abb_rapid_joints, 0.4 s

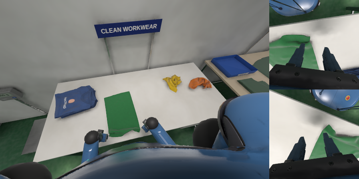R joints -23 -31 127 -4 -87 -8, 271 -150 946, 17 0 -99, -51 86 -9, 50. L joints -7 -34 128 -1 -85 -12, 267 197 946, 17 -1 -99, 31 95 5, 50. Torso joints 836. Base. Head -12 55. Camera 100 -15 1752, 56 -12 -82, -21 -98 0
T_ROB_R: MoveAbsJ [-23.0,-30.6,126.7,-3.8,-87.1,-7.9], vmax, fine, tool0;
T_ROB_R: g_MoveTo 49.6;
T_ROB_L: MoveAbsJ [-6.6,-33.5,128.0,-0.7,-84.8,-11.7], vmax, fine, tool0;
T_ROB_L: g_MoveTo 50.0;
Set_torso [836.4];
Set_base [0.0,0.0,0.0];
Set_head [-12.1,55.0];

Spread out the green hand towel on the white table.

T_ROB_R: MoveAbsJ [-26.6,-27.5,121.8,-2.5,-88.1,-13.7], vmax, fine, tool0;
T_ROB_R: g_MoveTo 34.6;
T_ROB_L: MoveAbsJ [-8.7,-30.2,123.3,0.2,-86.5,-26.2], vmax, fine, tool0;
T_ROB_L: g_MoveTo 34.0;
Set_base [0.0,-0.1,0.0];
